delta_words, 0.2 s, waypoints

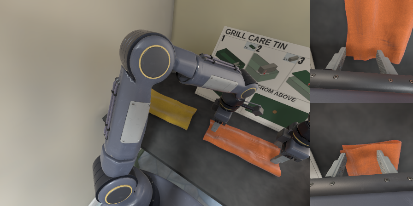R 441 531 206, 2 100 3, -57 4 -82, 65. L 259 531 333, 2 100 3, -57 3 -82, 64. Base. Head 35 50. Camera 1379, 0 77 64, 100 0 0

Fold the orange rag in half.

R left 10 up 38 near 13 tipaway 1 close 29 L left 9 up 37 near 13 tipaway 0 close 28 B500500500
